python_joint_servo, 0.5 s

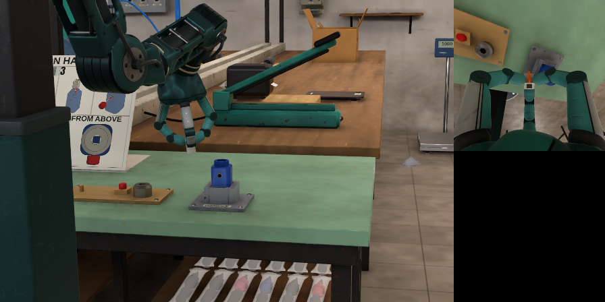R joints 17 19 89 38 -104 88, 505 -71 116, 13 -10 -99, -13 -99 8, 15, tips 0 -17 136, 14 8 137, -13 7 136. Torso joints 757. Base. Camera -844 -527 393, 94 27 -20, 27 -96 -2
arm.servo_j([0.300, 0.332, 1.557, 0.656, -1.817, 1.532])
arm.gripper.move(0.015)
arm.move_thumb(0.000, -0.017, 0.136)
arm.move_index(0.014, 0.008, 0.137)
arm.move_middle(-0.013, 0.007, 0.136)
torso.move(0.757)
base.move(0.000, 0.000, 0.000)

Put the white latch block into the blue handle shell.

arm.servo_j([0.469, 0.408, 1.418, 0.726, -1.743, 1.691])
arm.gripper.move(0.001)
arm.move_thumb(0.000, -0.013, 0.133)
arm.move_index(0.010, 0.003, 0.134)
arm.move_middle(-0.013, 0.006, 0.136)
